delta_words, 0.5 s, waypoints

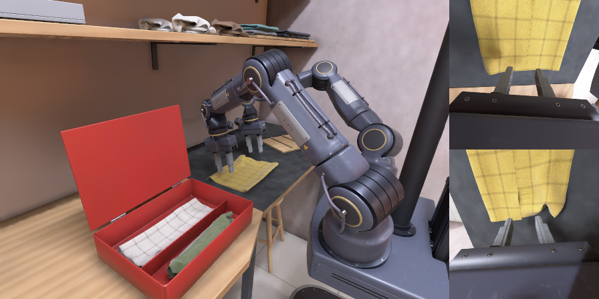R 145 413 1024, 21 97 -14, -80 25 54, 40. L 14 412 827, 21 97 -14, 80 -25 -55, 40. Base. Camera 471, 1 38 93, 100 -2 0

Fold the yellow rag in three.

R left 5 up 25 away 3 tipaway 5 tipleft 7 L left 4 up 26 away 3 tipaway 5 tipleft 7 B500500500
